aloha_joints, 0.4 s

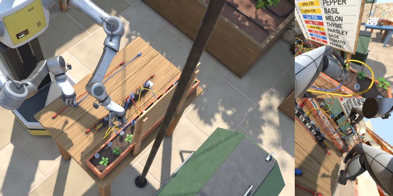R joints 87 32 -113 133 37 -106 123, 510 -89 160, 14 -40 -90, 99 0 15, 14, tips 16 29 123, 18 72 124, 7 47 80, -11 43 71. L joints 84 29 -96 83 35 -65 150, 819 -8 221, 40 -41 -82, -72 -69 -1, 0, tips 18 -41 122, 20 -64 124, 7 -49 67, -11 -47 60. Torso joints 791. Base. Camera 1230 -450 1708, -25 41 -88, 72 69 11
[1.458, 0.503, -1.673, 1.447, 0.613, -1.140, 2.623, 0.00, 0.018, -0.041, 0.122, 0.020, -0.064, 0.124, 0.007, -0.049, 0.067, -0.011, -0.047, 0.060, 1.526, 0.558, -1.981, 2.328, 0.651, -1.849, 2.143, 0.14, 0.016, 0.029, 0.123, 0.018, 0.072, 0.124, 0.007, 0.047, 0.080, -0.011, 0.043, 0.071, 0.791, 0.000, 0.000, 0.000]

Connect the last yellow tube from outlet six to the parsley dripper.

[1.458, 0.323, -1.691, 1.241, 0.641, -1.126, 2.632, 0.00, 0.021, -0.068, 0.108, 0.024, -0.039, 0.109, 0.007, -0.049, 0.068, -0.011, -0.047, 0.060, 1.574, 0.455, -2.162, 2.355, 0.716, -1.917, 2.094, 0.14, 0.016, 0.029, 0.123, 0.018, 0.072, 0.124, 0.007, 0.047, 0.080, -0.010, 0.043, 0.070, 0.790, 0.000, 0.000, 0.000]
